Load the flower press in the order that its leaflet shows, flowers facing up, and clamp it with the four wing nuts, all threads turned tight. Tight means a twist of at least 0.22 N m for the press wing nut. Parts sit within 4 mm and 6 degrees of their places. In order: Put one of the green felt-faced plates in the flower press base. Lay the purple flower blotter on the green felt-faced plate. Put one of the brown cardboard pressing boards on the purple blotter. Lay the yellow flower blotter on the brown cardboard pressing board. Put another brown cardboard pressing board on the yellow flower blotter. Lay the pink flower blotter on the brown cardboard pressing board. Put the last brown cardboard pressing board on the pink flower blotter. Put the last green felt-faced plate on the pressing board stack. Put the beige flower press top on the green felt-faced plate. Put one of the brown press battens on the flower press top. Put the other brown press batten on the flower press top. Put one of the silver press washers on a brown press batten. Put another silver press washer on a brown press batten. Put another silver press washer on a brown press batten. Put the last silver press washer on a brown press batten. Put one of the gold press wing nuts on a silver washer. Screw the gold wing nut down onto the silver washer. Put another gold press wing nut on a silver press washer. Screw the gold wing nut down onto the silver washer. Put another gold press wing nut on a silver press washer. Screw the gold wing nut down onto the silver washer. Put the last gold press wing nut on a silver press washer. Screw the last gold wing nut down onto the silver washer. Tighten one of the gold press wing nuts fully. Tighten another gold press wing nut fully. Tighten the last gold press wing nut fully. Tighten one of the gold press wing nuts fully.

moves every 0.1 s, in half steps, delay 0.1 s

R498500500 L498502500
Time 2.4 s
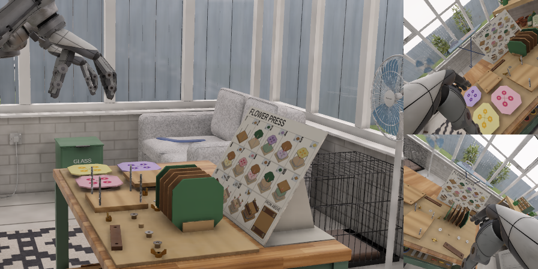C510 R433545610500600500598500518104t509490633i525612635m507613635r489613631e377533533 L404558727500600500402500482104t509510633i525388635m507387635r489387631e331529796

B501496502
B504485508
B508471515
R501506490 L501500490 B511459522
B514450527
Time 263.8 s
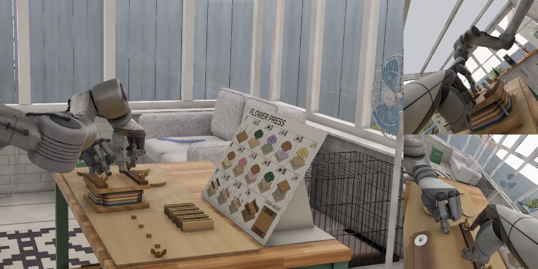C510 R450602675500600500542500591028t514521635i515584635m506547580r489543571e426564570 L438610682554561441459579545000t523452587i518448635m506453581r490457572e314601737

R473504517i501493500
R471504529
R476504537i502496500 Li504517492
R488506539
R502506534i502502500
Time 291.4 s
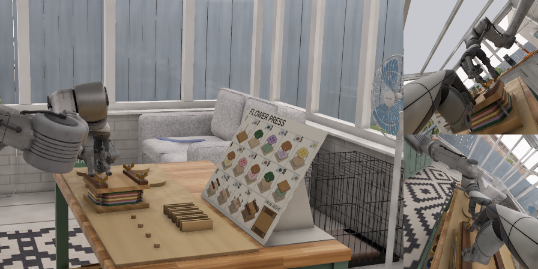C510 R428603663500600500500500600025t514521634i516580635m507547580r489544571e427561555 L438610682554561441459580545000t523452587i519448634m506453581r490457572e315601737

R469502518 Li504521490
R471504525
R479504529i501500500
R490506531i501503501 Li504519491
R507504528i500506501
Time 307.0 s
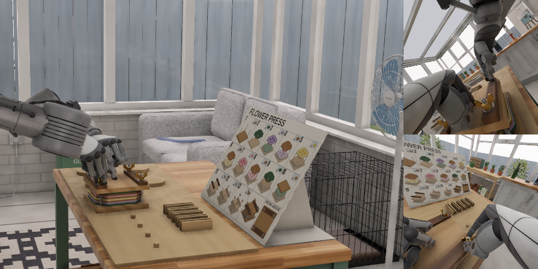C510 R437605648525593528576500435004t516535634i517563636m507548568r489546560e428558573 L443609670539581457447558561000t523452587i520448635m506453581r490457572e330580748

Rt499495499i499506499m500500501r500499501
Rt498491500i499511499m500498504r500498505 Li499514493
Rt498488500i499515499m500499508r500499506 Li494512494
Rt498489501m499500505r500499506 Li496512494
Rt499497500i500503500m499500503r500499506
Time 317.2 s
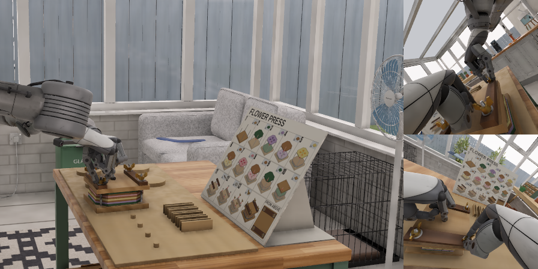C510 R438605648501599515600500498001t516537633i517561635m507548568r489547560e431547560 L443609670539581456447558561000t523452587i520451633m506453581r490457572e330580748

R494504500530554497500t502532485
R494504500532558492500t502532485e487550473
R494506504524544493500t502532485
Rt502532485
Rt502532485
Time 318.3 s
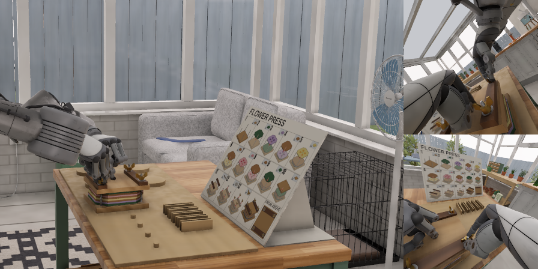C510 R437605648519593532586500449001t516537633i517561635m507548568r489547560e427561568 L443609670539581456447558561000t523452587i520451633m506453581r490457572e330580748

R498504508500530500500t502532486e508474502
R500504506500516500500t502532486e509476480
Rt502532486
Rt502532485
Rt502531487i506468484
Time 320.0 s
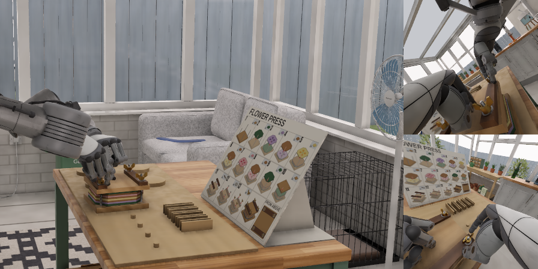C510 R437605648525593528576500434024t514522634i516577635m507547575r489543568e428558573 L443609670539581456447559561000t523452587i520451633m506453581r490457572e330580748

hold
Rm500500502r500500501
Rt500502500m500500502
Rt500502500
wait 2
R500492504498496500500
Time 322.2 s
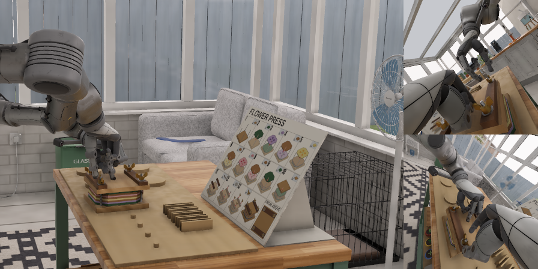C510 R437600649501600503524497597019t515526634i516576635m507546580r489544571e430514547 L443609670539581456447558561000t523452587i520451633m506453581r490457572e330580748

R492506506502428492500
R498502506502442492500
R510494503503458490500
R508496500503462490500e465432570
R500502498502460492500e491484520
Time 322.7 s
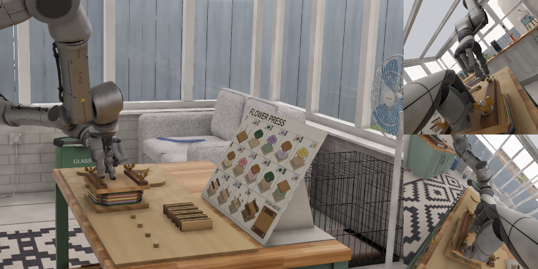C510 R437599650508599508469495595019t515526634i516576635m507546580r489544571e421484576 L443609670539581456447559561000t523452587i520451634m506453581r490457572e330580748

R500504498502446492500e511518487
R498506500503424488500e517534483
R498508498505412486500e519542489
R498508500505412486500e525552483
R502506500504438492500e523544475
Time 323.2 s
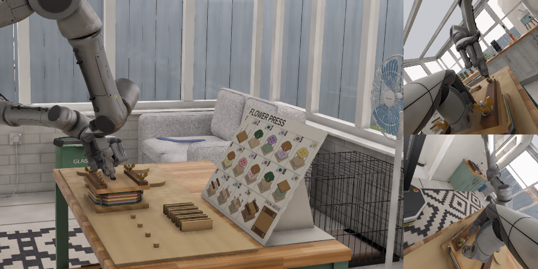C510 R437599649512597520418498557019t515526634i516576635m507546580r489544571e423490579 L443609670539581456447558561000t523452587i520451633m506453581r490457572e330580748

R504506500502474498500
hold
hold
hold
R500512506t500501500
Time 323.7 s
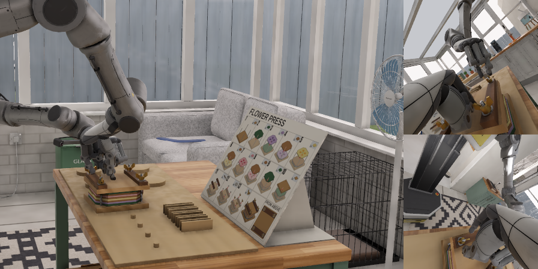C510 R437600649510597523408500540019t515526634i516576635m507546580r489544571e424493580 L443609670539581456447558561000t523452587i520451633m506453581r490457572e330580748

R500524506t501504500i500497500e516528467
R502526504t501505500i500496500e518534463
R502524502i500496500e516530461
R500516502t501504500i500496500e514524461
R500510504i500496500e512520461
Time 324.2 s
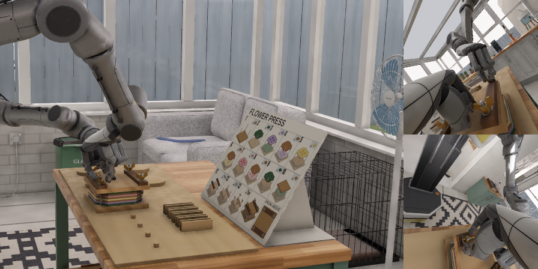C510 R437605649510597523408500540011t515532634i516572635m507546580r489544571e427499578 L443609670539581456447558561000t523452587i520451633m506453581r490457572e330580748

R500504504t500503500i500496500e508512466
Rt500503500i500495500e506508468
Rt500504500i500495500
R500502502498502500500t501504500i501495500
R500504504490516504500t500499500i501493500e506506466
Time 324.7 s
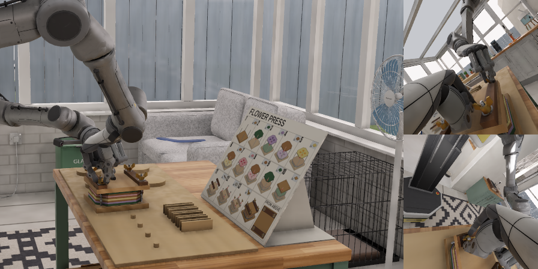C510 R437605649510597523409500540005t516536634i517567636m507547580r489544571e427499578 L443609670539581456447559561000t523452587i520451633m506453581r490457572e330580748

R500504508482532509500i501493500e508512464
R502504508481540511500i501492500e510516459
R504506508481542513500i501491499e510516459
R504506508483542513500t501507499i501490497e510518457
R506506508485540513500t502521494i503479491m500500497r500500498e510520455
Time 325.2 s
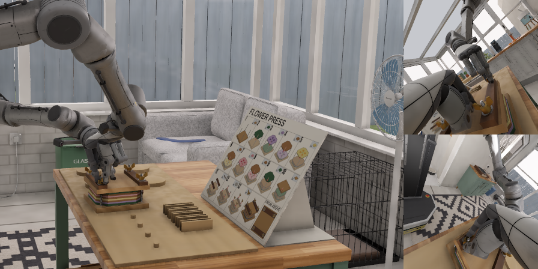C510 R437605650504600504427500569005t516533635i517561637m507547580r489544571e428502576 L443609670539581456447559561000t523452587i520451633m506453581r490457572e330580748

R506506504490526508500t504533487i506468483r500500497e508514460
Rt505537483i508465480m500500496r500500497
Rt505539483i507465481m500500497r500500497
Rt504538484m500500497r500500497
Rt505536484i506466481m500500497
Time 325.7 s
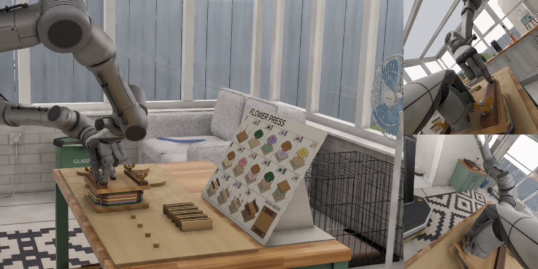C510 R437605650500600500434500575003t516534635i519559636m507547575r489544567e428503576 L443609670539581456447559561000t523452587i520451634m506453581r490457572e330580748

Rt503526490i503476488m500500499r499500500
Rt500507497i500498497m500500504r500500503
Rt499494500i498514500m500500507r500500505
Rt499492500i497515500r500500505
Rt498491500i497516500
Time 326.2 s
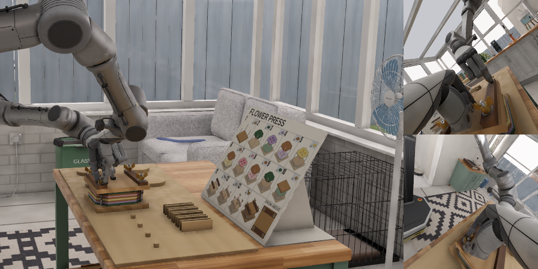C510 R438605649500600500435500576011t515530634i518567635m507547580r489543570e428503575 L443609670539581456447558561000t523452587i520451633m506453581r490457572e330580748

Rt499493500i497513500r500500501
Rt500498500i498508499
Rt500501500i498504500
hold
Ri500497501
Rt500501500i500496500
Ri501495500
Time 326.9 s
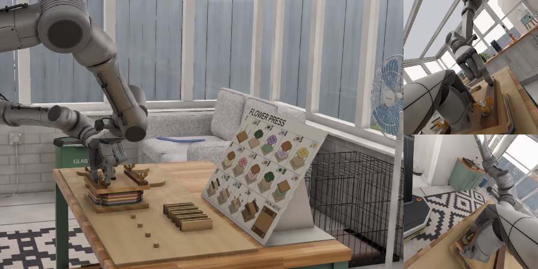C510 R438605649500600500436500577021t515526634i515579635m507547580r489543571e428503575 L443609670539581456447558561000t523452587i520451633m506453581r490457572e330580748

Ri501494500
R500500504
R500484504500504500500i501495500e506502456
R504470504500512500500i500499500e503492442
R514476503500536500500e503490436
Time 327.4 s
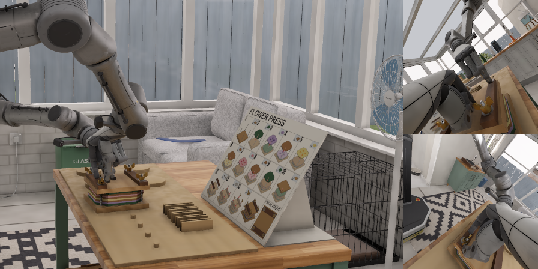C510 R438601650500600500439500579017t515526634i517574636m507547580r489543571e428501572 L443609670539581456447559561000t523452587i520451633m506453581r490457572e330580748

R522490507500560500500i500501500
R528498507500572500500i500501500
R530500506500580500500
R530502508500582500500
R530502508500582498500
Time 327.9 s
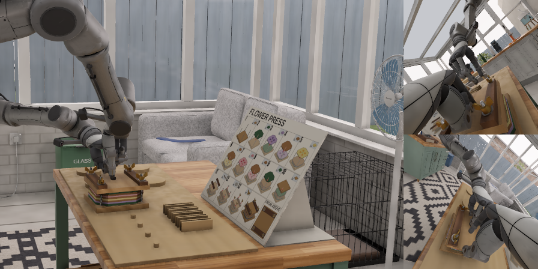C510 R446600651499600500501500600018t515527634i517575636m507547580r489543571e427495567 L443609670539581456447558561000t523452587i520451633m506453581r490457572e330580748

R530502508500582498500
R530504506500582498500
R530502508500582498500e499498488
R531502510500582498500e505514486
R528504509498576498500e513532479
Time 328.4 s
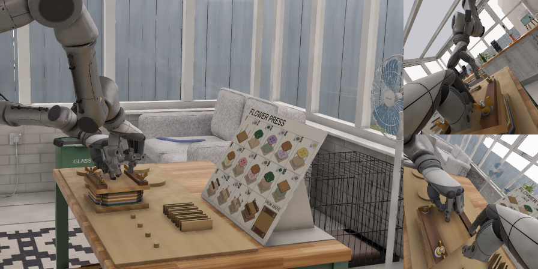C510 R454600652499600501570500571018t515527634i517575636m507547580r489543571e425491573 L443609670539581456447559561000t523452587i520451633m506453581r490457572e330580748

R524510507498566498500e521548473
R516518503498544498500e519544473
R506526504498522498500
R493520510498508498500
R481510517
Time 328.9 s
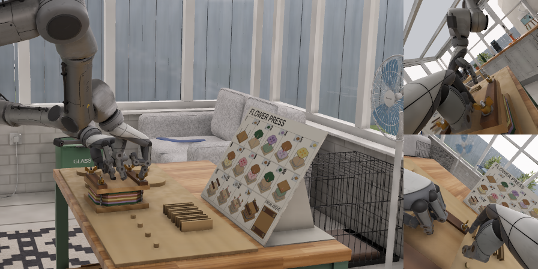C510 R457603653499600500590501543018t515527634i517575636m507547580r489543571e427499576 L443609670539581456447558561000t523452587i520451633m506453581r490457572e330580748

R479504523
R485502527
R494502534500500500500
R502504538
R510504536
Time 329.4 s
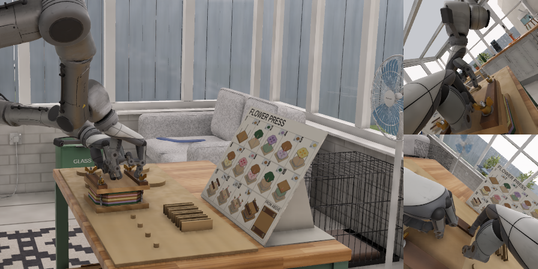C510 R455603658500600500591500542017t515527634i516573635m507547580r489543571e426500582 L443609670539581457447558561000t523452587i520452633m506453581r490457572e330580748

R516504531e503502486
R525504517
R526502503i499504501
R523504487i499504500
R521504477i499504500
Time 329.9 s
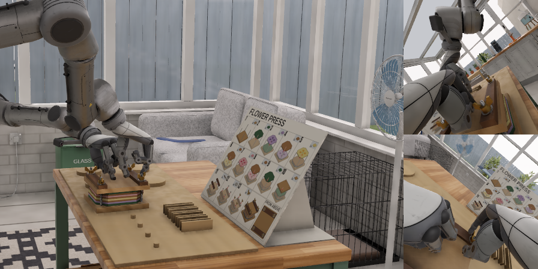C510 R459604661500600500590500543017t515527634i517574635m507547580r489543571e426500584 L443609670539581456447559561000t523452587i520451634m506453581r490457572e330580748

R511502473
R502502470
R493502472
R485504477i499499500
R479504487i499497500e506498454
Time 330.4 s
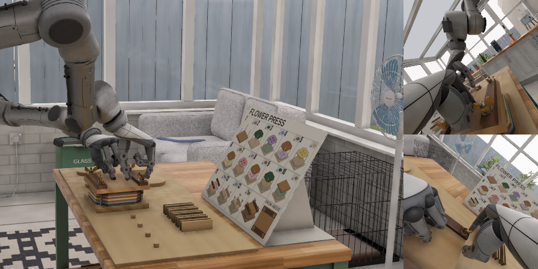C510 R459604654500600500590500543021t515527634i516580636m507547580r489543571e427500576 L443609670539581456447558561000t523452587i520451633m506453581r490457572e330580748

R476504497i499495500e504498462
R477502511i500493499e503498474
R479502523i501492499
R486502531i501492499
R492500536i501492499
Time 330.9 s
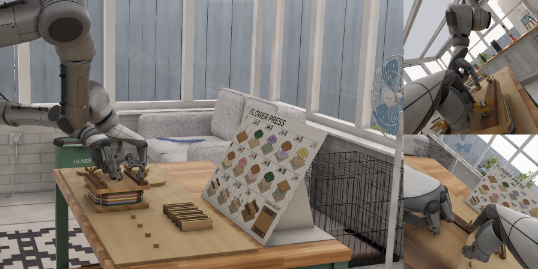C510 R455604655500600499591500541018t515526634i515576635m507547580r489543571e427499579 L443609669539581457447558561000t523452587i520452633m506453581r490457572e330580748

R500488536
R509476524500496500500i501497500 Li501509496
R509480512
Ri500504501 Li501511495
R502500502i500504500 Li500511495
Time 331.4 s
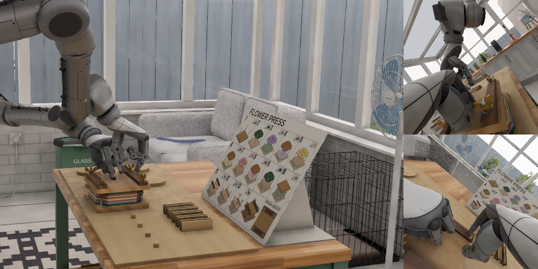C510 R456600659500600499590500543016t515527634i517571635m507547580r489543571e426497581 L443609670539581457447558561000t523452587i521450634m506453581r490457572e330580748

Ri499504500
Li499509495
hold
R516502505500498500500 Li502510495
R542502508500494500500e508506466
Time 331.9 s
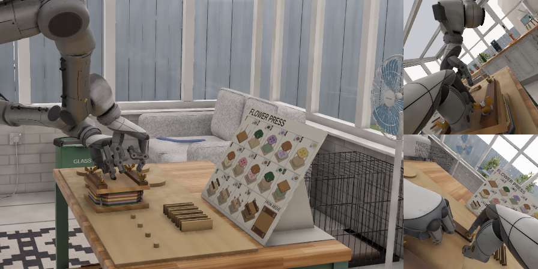C510 R457600659500600500590500544018t515527634i516574635m507547580r489543571e426497581 L443609670539581456447558561000t523452587i519450633m506453581r490457572e330580748

R546502508500494500500e506504470
R526500507 Li502512495
Li503512495
Li503513494
Li502511495
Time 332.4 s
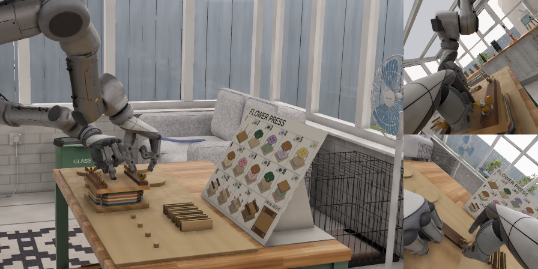C510 R463600660500600500589500546018t515527634i516574635m507547580r489543571e426497582 L443609670539581456447559561000t523452587i519451633m506453581r490457572e330580748

R500508504t500503500i500498500
R500518504t501505500i500496500
R500524504i500496500
R500524504t501504500i500496500
R500520504t500503500i500496500
